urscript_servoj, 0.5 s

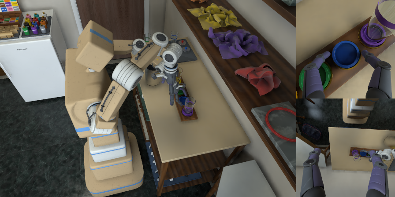R joints 157 1 -134 75 -85 72 48, 368 -181 433, 0 0 -100, 0 100 0, 126, tips 0 -74 146, 0 74 147. L joints 86 5 -119 58 -27 -2 -159, 596 44 41, 47 -37 -80, -62 -79 0, 84, tips 0 51 146, 0 -50 147. Torso joints 498. Base. Camera 99 -821 1205, 16 62 -77, 97 -24 2
servoj([2.7430, 0.0180, -2.3459, 1.3055, -1.4861, 1.2602, 0.8346]) # right
rq_move(0) # right
set_thumb([0.000, -0.074, 0.146]) # right
set_index([0.000, 0.074, 0.147]) # right
servoj([1.5054, 0.0893, -2.0704, 1.0073, -0.4740, -0.0412, -2.7723]) # left
rq_move(85) # left
set_thumb([0.000, 0.051, 0.146]) # left
set_index([0.000, -0.050, 0.147]) # left
set_torso([0.498])
set_base([0.000, 0.000, 0.0000])

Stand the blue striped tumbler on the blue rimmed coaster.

servoj([1.7349, 0.2334, -1.9952, 1.2622, -0.6560, -0.0773, -2.6354]) # left
rq_move(86) # left
set_thumb([0.000, 0.050, 0.146]) # left
set_base([0.000, 0.000, 0.0003])
